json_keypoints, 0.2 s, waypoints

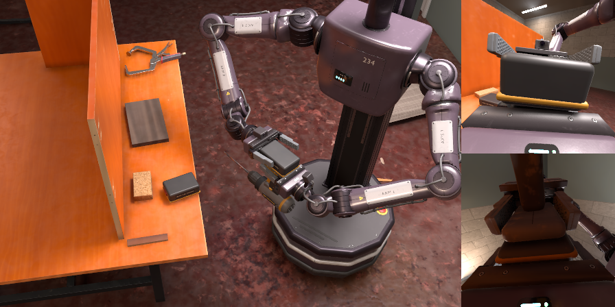R 414 -72 275, 20 96 17, -98 21 -3, 102. L 407 -112 207, -21 -97 13, -98 21 0, 62. Camera 1380 408 1423, -56 -39 -73, -58 81 1
{"right": {"points": [389.7, -188.0, 254.7, 473.7, -85.2, 276.6, 354.7, -59.4, 273.4]}, "left": {"points": [432.4, 4.1, 191.4, 367.1, -103.5, 206.6, 447.4, -120.9, 207.0]}}

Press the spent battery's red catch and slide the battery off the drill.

{"right": {"points": [389.1, -180.6, 255.1, 473.0, -77.9, 278.1, 353.9, -52.2, 274.6]}, "left": {"points": [430.2, -0.9, 195.6, 370.3, -109.9, 210.0, 440.4, -124.9, 209.6]}}
